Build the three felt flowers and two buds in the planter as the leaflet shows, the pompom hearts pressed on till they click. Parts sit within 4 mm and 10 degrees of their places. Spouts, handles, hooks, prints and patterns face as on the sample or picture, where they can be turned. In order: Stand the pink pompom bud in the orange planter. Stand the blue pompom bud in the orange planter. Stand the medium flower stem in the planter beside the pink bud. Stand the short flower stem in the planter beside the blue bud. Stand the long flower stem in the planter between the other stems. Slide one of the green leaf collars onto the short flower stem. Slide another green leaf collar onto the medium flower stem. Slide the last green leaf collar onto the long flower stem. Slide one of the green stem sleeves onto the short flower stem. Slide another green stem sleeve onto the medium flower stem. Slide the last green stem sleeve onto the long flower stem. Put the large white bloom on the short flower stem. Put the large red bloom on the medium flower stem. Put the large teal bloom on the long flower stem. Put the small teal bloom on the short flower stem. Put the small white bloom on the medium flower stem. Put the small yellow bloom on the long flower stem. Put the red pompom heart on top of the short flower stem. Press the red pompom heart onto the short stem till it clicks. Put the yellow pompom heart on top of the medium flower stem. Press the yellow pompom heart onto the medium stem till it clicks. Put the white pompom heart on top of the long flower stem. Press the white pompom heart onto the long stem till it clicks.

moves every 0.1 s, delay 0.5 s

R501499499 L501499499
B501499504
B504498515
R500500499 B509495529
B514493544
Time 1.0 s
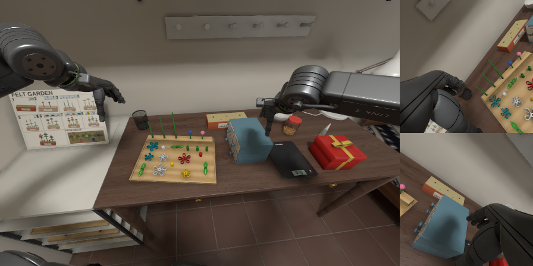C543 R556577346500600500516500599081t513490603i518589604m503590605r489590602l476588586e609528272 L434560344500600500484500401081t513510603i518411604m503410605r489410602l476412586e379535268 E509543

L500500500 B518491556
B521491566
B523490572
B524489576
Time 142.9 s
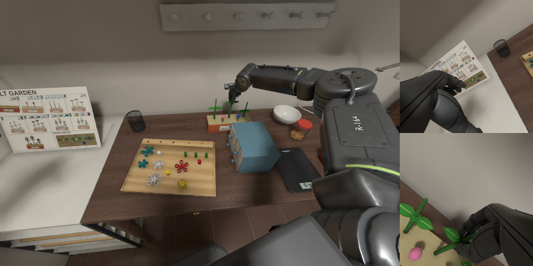C546 R542603410500600500493500600011t512527604i520550605m505551605r491534552l482534547e580542322 L385558296500600500535500406081t513510603i518411604m503410605r489410602l476412586e376533202 E479546

Rr500500502
Rl500499502
Rt501498500
Rr500500501l500500501
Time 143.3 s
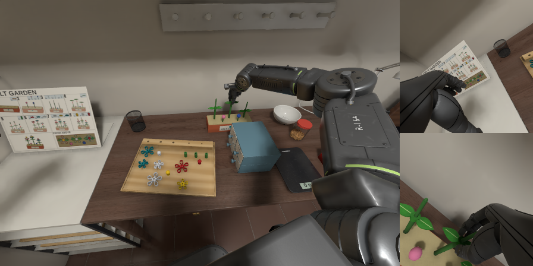C546 R542603410500600500493500600018t512524604i520554605m505555605r491534552l482534547e580542322 L385558296500600500535500406081t513510603i518411604m503410605r489410602l476412586e376533202 E479546

hold
Rl501500501
hold
hold
R500490499
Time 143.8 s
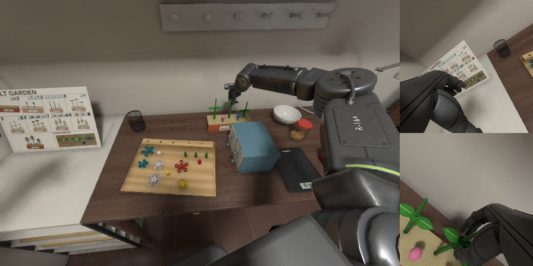C546 R542603410500600500493500600026t513520604i520559605m505559605r492534555l482533550e580542322 L385558296500600500535500406081t513510603i518411604m503410605r489410602l476412586e376533202 E479546

R500480499
R500471499
R501468499
R501467499
R500468498
R494471493500499500500
R486478485500498500500e502487496
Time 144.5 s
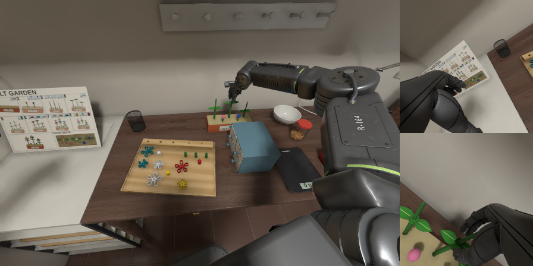C546 R541597410500600500493500600026t513520604i520559605m505559605r492534555l482533550e580540322 L385558296500600500535500406081t513510603i518411604m503410605r489410602l476412586e375533202 E479546

R474493473500495500500e505489495
R464509463500492500500
R458522456500490500500
R455529454500490500500
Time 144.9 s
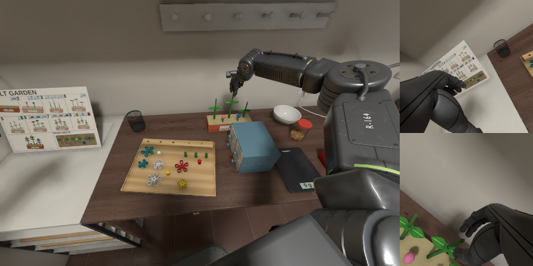C546 R541587409500600500493500600026t513520604i520559605m505559605r492534555l482533550e581537321 L385558296500600500535500406081t513510603i518411604m503410605r489410602l476412586e375533202 E479546

R454533453499491500500
R454534453499491500500e492504505
R455535453499491501500e489505507
R455535453500491501500e484505509
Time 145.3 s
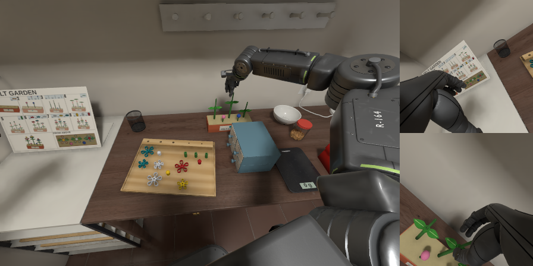C546 R531589400500600501486499599026t513520604i520559605m505559605r492534555l482533550e583534319 L385558296500600500535500406081t513510603i518411604m503410605r489410602l476412586e376533202 E479546

R456535454500492501500
R456536454499492501500
R456536455499492500500
R456537455499491500500
